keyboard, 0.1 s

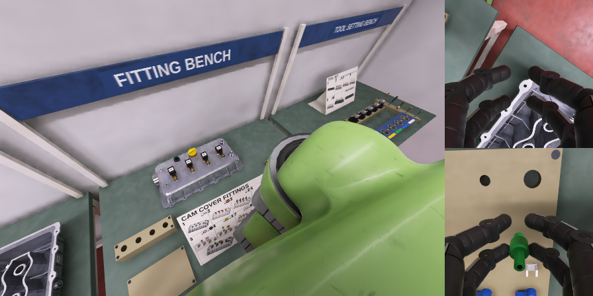R 441 734 366, 1 100 0, -86 1 -50, 13, tips 19 -15 147, 18 14 146, -18 17 147, -18 -17 147. L -461 646 -282, 0 100 -1, -46 0 -89, 16, tips 18 16 147, 18 -16 147, -18 -16 147, -18 17 147. Base. Head -38 52. Camera 814, 0 78 62, 100 0 0

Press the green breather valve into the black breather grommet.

R> a22 r4 w10 middle 0 -1 0
